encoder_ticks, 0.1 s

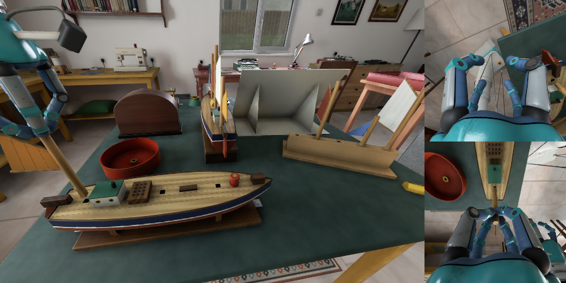R joints 92 8 -72 68 88 -89 -38, 442 80 239, 0 1 -100, -42 91 1, 4, tips 0 -9 122, 9 0 122, 0 9 123, -8 0 123. L joints 63 65 -74 125 -104 80 78, 356 250 145, 0 0 -100, 100 8 0, 53, tips 0 33 123, 33 0 123, 0 -34 123, -33 0 123. Torso joints 482. Base. Head -28 32. Camera 156 -42 338, 75 -40 -53, -47 -88 0
3097,2140,1229,2817,3053,1031,1613,4,0,-9,122,9,0,122,0,9,123,-8,0,123,2760,2791,1211,3475,870,2955,2940,53,0,33,123,33,0,123,0,-34,123,-33,0,123,482,0,0,2048,1730,2412

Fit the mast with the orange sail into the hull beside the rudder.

3090,2138,1228,2808,3052,1035,1599,0,0,19,98,-30,0,80,0,-31,80,30,0,80,2760,2791,1211,3475,870,2955,2940,53,0,33,123,33,0,123,0,-34,124,-33,0,123,482,0,0,2048,1731,2412
